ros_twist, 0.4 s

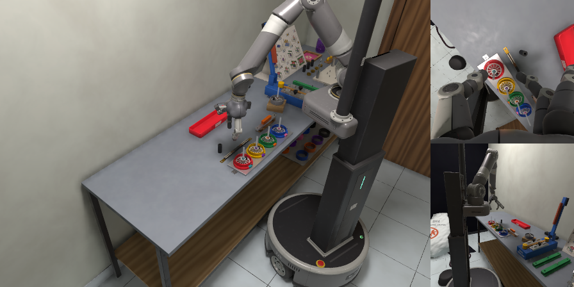R 262 473 1010, 9 7 -99, 95 -30 7, 59, tips 0 -42 176, 30 124 157, 0 40 178, -30 124 157. Base. Camera -777 1211 1949, 66 -41 -62, -53 -85 0

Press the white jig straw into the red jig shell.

finished: true
